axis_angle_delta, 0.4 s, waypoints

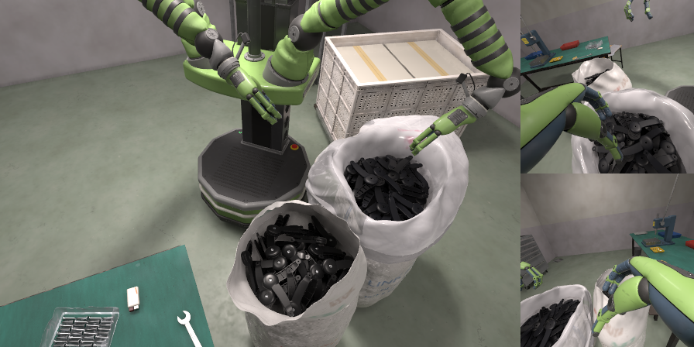R 458 270 975, -25 60 -76, 85 52 13, 61, tips 15 3 146, 23 78 144, 6 79 144. L 295 701 863, -18 -23 -96, -85 53 3, 63, tips 15 -2 145, 23 -80 144, 6 -80 144. Camera 1173 529 1520, -63 -26 -73, -38 92 0

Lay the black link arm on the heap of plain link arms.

done
